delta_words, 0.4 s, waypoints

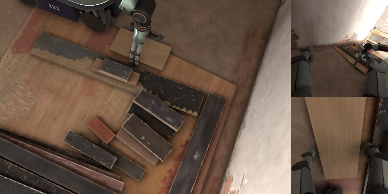R 18 1053 588, -1 100 -3, -40 -3 -92, 126, tips 0 -72 146, 12 71 147, -12 71 147. L 237 808 1008, 22 7 -97, -92 -32 -23, 126, tips 0 75 145, 12 -74 147, -12 -74 147. Camera 1085, 3 94 33, 100 -3 0

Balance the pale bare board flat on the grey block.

R left 1 down 15 close 1t500500500i500499500m500500500 L right 0 tipaway 0
